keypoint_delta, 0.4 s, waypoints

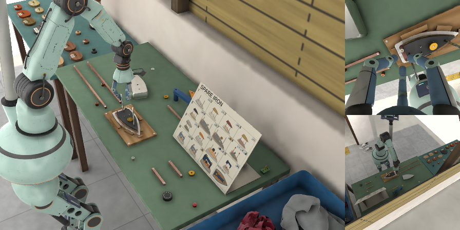R -226 1141 1545, -2 100 -7, -36 -8 -93, 25, tips 0 -20 147, 17 10 147, -17 10 147. Base. Camera 1246, 0 63 78, 100 0 0

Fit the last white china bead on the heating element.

R508423457496500499503501506t500500500i500500500m500500500 B500500500
